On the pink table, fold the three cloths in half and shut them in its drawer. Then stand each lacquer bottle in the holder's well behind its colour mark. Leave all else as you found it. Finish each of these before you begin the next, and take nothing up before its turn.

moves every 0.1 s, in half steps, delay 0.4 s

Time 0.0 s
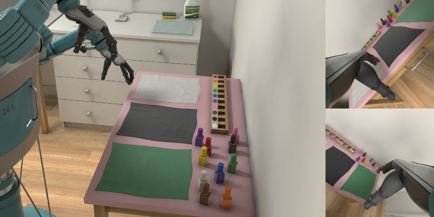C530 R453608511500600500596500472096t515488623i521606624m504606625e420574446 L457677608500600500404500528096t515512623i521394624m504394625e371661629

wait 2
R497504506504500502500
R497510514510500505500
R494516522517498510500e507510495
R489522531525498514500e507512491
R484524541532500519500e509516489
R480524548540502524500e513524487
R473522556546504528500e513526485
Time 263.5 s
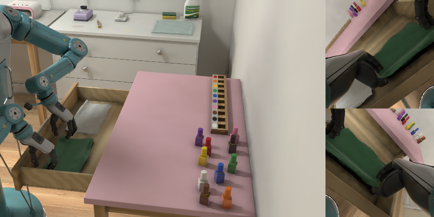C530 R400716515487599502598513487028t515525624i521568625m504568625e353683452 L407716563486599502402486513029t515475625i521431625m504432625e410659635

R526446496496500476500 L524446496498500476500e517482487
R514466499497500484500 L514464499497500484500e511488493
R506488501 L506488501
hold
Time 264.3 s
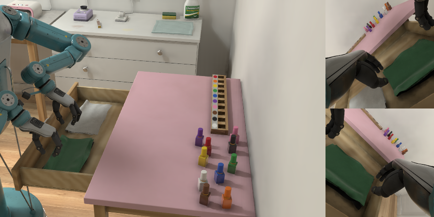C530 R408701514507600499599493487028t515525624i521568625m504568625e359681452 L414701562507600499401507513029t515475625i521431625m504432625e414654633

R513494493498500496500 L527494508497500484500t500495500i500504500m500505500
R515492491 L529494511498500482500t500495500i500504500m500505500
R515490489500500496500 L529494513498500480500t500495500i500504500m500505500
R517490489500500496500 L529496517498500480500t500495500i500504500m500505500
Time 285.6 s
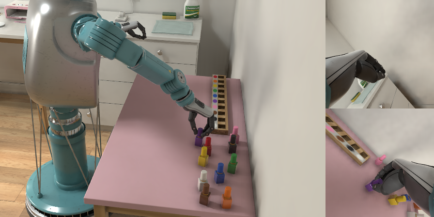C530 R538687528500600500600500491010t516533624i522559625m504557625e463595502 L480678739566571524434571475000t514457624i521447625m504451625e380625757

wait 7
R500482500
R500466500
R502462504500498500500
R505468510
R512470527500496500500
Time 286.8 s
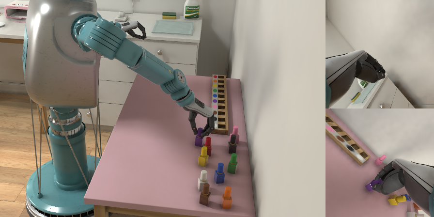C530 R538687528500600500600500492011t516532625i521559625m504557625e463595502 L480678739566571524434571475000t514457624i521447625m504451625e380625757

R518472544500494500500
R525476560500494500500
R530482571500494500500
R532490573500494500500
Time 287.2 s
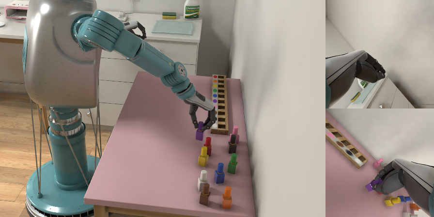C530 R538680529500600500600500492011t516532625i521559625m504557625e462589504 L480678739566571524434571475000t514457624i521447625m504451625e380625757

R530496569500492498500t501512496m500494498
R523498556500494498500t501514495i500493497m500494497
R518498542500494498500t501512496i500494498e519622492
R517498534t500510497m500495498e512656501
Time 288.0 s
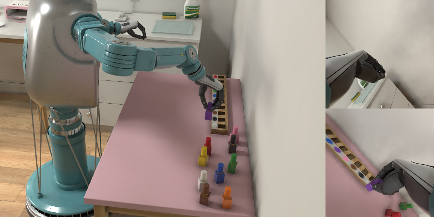C530 R548675553500600500600500501010t516533624i521559625m504556625e472613502 L480678739566571524434571475000t514457624i521447625m504451625e380625757

R530500573500492500500
R530498571500492498500
R528500569500492498500
R526500565500492500500
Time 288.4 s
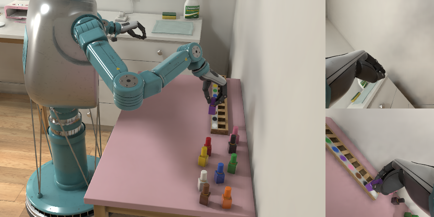C530 R553675564500600500600500505010t516533624i521559625m503556625e479641510 L480678738566571524434571475000t514457624i521447625m504451625e380625757

R527500563500492500500
R525500558500494498500
R523504554500496498500
R519510552500496500500
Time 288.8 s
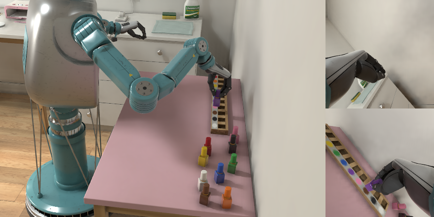C530 R559674577500600501599500510010t516533624i521559625m504556626e490650524 L480678739566571524434571475000t514457624i521447625m504451625e380625757

R518518546
R512526527
R505528510
R502518502
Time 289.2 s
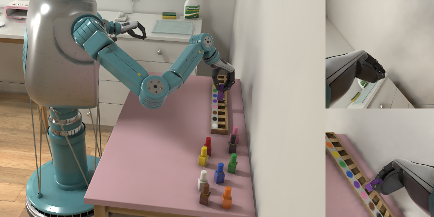C530 R565675592500600500599500516010t516533624i521559625m504556626e497653535 L480678739566571524434571475000t514457624i521447625m504451625e380625757

R500506500
hold
hold
R500500498
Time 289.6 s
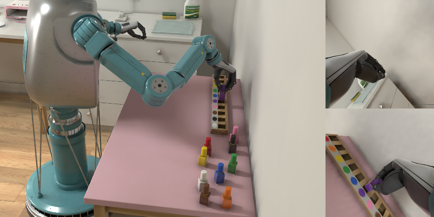C530 R567680598500600500599500517010t516533624i521559625m504556626e499655541 L480678739566571524434571475000t514457624i521447625m504451625e380625757

hold
R500502498
R500504500
R500506500
R500508500
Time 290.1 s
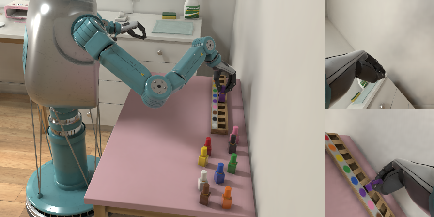C530 R567681598500600500599500517010t516533624i521559625m504556626e498656541 L480678739566571524434571475000t514457624i521447625m504451625e380625757

R500510500
R500510500i500494498m500494497
R498512500
R498512500
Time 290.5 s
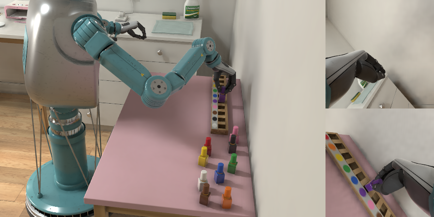C530 R567681598500600500599500517010t516533624i521559625m504556626e498656541 L480678739566571524434571475000t514457624i521447625m504451625e380625757

R500508500
R502506500
R500504500
R500504500
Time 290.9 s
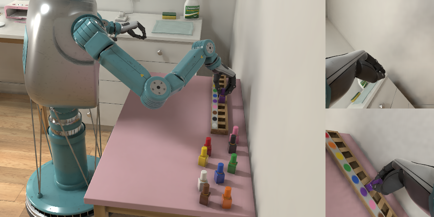C530 R567683598500600500599500517010t516533624i521559625m504556625e498657540 L480678739566571524434571475000t514457624i521447625m504451625e380625757

hold
hold
hold
hold
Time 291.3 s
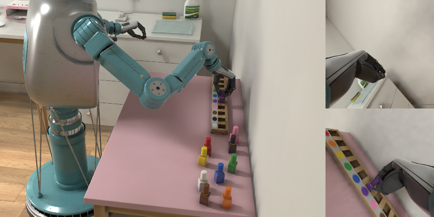C530 R567685598500600500599500517010t516533624i521559625m504556625e497657540 L480678739566571524434571475000t514457624i521447625m504451625e380625757

Rt500505499i500497500m500497499
Rt501500500i500499500m500499500
R500502500t500499500i500501500m500501500
Rt500499500i500502500m500502500
Rt500498500i500503500m500503500
Rt500497500i500503500m500503500
Rt499492500i500509500m500512500
Rt499490500i500511500m500514500
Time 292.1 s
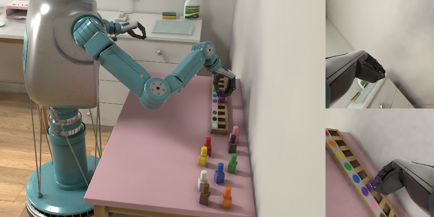C530 R567685598500600500599500517013t516531625i522560625m504557625e497657540 L480678739566571524434571475000t514457624i521447625m504451625e380625757

Rt499493500
hold
hold
hold
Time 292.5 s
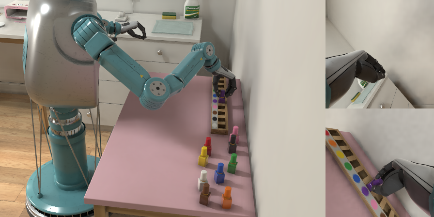C530 R567686598500600500599500517026t516525625i522567625m504565625e497658540 L480678738566571524434571475000t514457624i521447625m504451625e380625757

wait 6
R500490500
R500472500
R500462498
R499462494
R494466479
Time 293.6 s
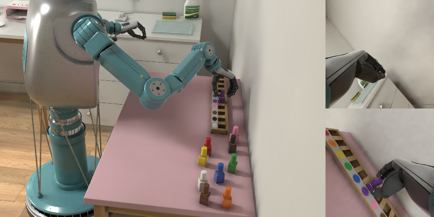C530 R567686598500600500599500517038t515520625i522573625m504573625e497658540 L480678739566571524434571475000t514457624i521447625m504451625e380625757

R488468459500502500500
R483476442
R482486436
R482496434
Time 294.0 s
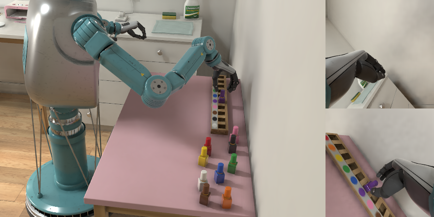C530 R567680598500600500599500517038t515520625i522573625m504573625e499655540 L480678739566571524434571475000t514457624i521447625m504451625e380625757

R482500432e463476438
R480500430
R478500428
R477500424
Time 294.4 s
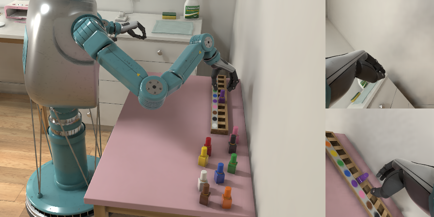C530 R565674588500600500599500516038t515520625i522573625m504573625e495652531 L480678738567571524434571475000t514457624i521447625m504451625e380625757

R477500422
R479500424500502502500
R482500432
R483500438e460378456
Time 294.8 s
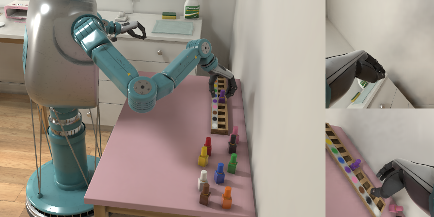C530 R560674572500600500599500516038t515520625i522573625m504573625e486646518 L480678739567571524434571475000t514457624i521447625m504451625e380625757

R485500448e476320476
R484498452e486326501
R486500455e483384509
R487498445
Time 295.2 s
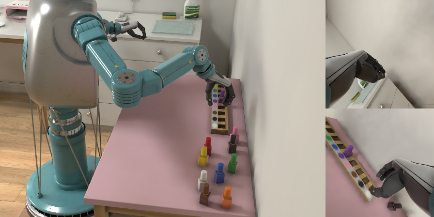C530 R555674556500600500599500515038t515520625i522573625m504573625e475633506 L480678738567571524434571475000t514457624i521447625m504451625e380625757

R482500432
R478498428
R480498428500502500500
R480502430
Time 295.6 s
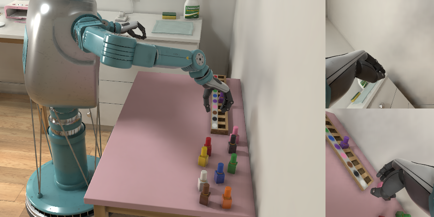C530 R552674545500600500599500515038t515520625i522573625m504573625e471602504 L480678739566571524434571475000t514457624i521447625m504451625e380625757

R480508430
R482514436
R485524442
R488534459
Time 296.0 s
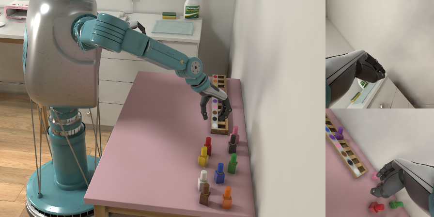C530 R549674533500600500599500515038t515520625i522573625m504573625e465591505 L480678739567571524434571475000t514457624i521447625m504451625e380625757

R494538479
R499540494
R500542500
R500534500
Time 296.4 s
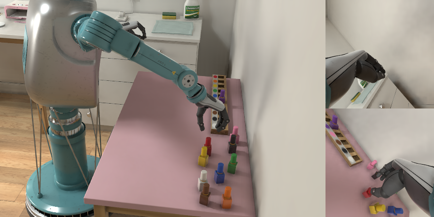C530 R544677517500600501599500514038t515520625i522573625m504573625e460591503 L480678739567571524434571475000t514457624i521447625m504451625e380625757

R500516500
hold
hold
R500500500
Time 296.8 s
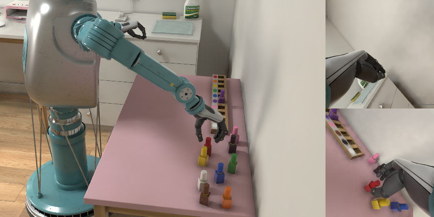C530 R543685515500600501599500514038t515520625i522573625m504573625e462595502 L480678739566571524434571475000t514457624i521447625m504451625e380625757

Rt500507500i499495500m501495500
R500500498
Rt500506500i500495500m500495500
Rt500505500i500495500m500495500
Rt500505500i500495500m500495500
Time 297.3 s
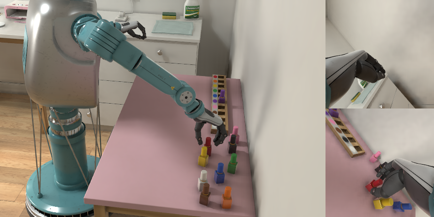C530 R543687514500600500599500514038t515520625i522573625m504573625e463596502 L480678739566571524434571475000t514457624i521447625m504451625e380625757

Rt500505500i500495500m500494500
Rt500505500i500495500m500494500
Rt500505500i500495500m500494500
Rt500505500i500495500m500494500
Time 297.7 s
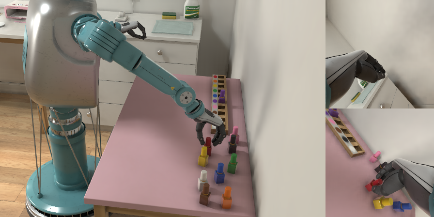C530 R543687514500600500599500514023t515528625i521566625m504566626e462596502 L480678739566571524434571475000t514457624i521447625m504451625e380625757

Rt500500499i500500499m500497500
Rt500508498i500496499m500498499
Rt501514495i500493497m500497497
Rt501516495i499491497
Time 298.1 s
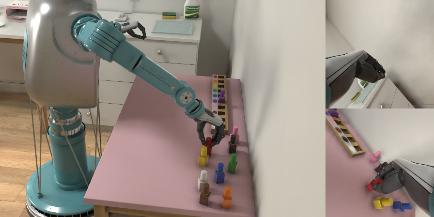C530 R543687514500600500599500514013t515533625i521561626m504560626e462596502 L480678739566571524434571475000t514457624i521447625m504451625e380625757

Rt501512496i499493498
hold
Ri500492498
R500490500m500495498
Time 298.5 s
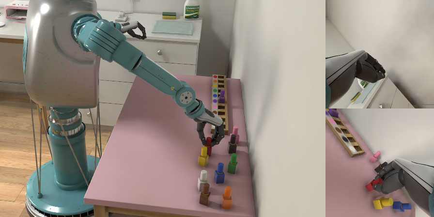C530 R543687514500600500599500514011t515534624i521560625m504559625e462596502 L480678739566571524434571475000t514457624i521447625m504451625e380625757

R500476500t501512496
R502464504i499492497
R503462514i499491497
R503466530t501513496
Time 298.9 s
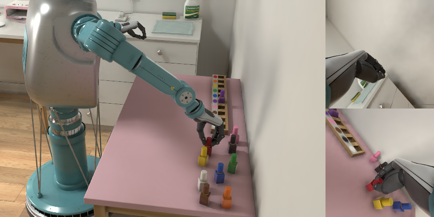C530 R543687514500600500599500514010t515535624i521560626m504559625e462596502 L480678739566571524434571475000t514457624i521447625m504451625e380625757

R504472547
R507478555
R507486559t501514496e519482514
R507492561t502515495i499490496m501495498
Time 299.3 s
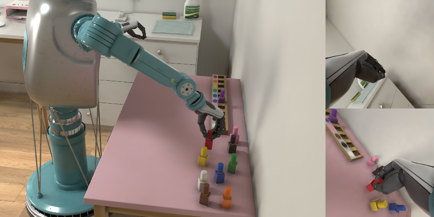C530 R544680516500600500599500514010t515534624i521560625m503558625e461593502 L480678738566571524434571475000t514457624i521447625m504451625e380625757

R506494563
R506496567
R506498571
R508498573
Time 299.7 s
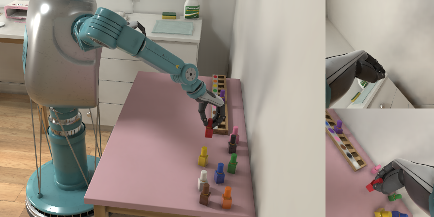C530 R545676528500600500599500514010t515535624i521560625m503559625e463588505 L480678739566571524434571475000t514457624i521447625m504451625e380625757

R509498577
R508498573
R506498563
R505498551500500498500e514652497
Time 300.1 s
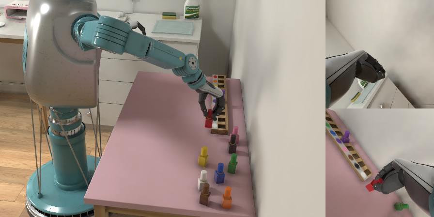C530 R546675542500600500599500514010t515535624i521560625m504559625e467593504 L480678739566571524434571475000t514457624i521447625m504451625e380625757

R504498547e515688517
R506498563500500500500e534662545
R509498583
R510498593
